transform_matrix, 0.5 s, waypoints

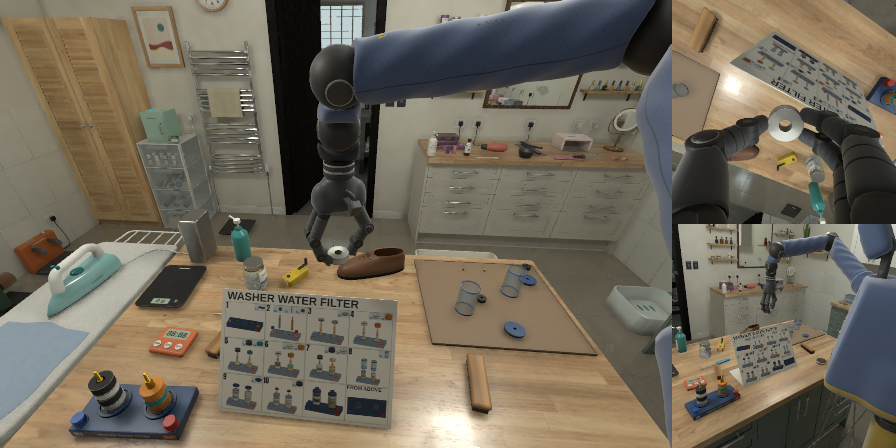R 676 -175 384, 0 -1 -100, -7 100 -1, 38, tips 0 -31 176, 15 29 178, -15 30 178. Base. Camera 144 -29 780, 83 -22 -51, -25 -97 0
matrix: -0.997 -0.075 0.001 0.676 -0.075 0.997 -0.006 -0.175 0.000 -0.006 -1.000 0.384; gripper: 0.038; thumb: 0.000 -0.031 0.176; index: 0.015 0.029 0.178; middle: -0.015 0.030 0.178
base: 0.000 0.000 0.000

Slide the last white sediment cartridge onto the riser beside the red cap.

matrix: -0.997 -0.083 0.001 0.677 -0.083 0.997 0.002 0.008 -0.001 0.002 -1.000 0.363; gripper: 0.023; thumb: 0.000 -0.021 0.173; index: 0.015 0.022 0.176; middle: -0.015 0.022 0.177
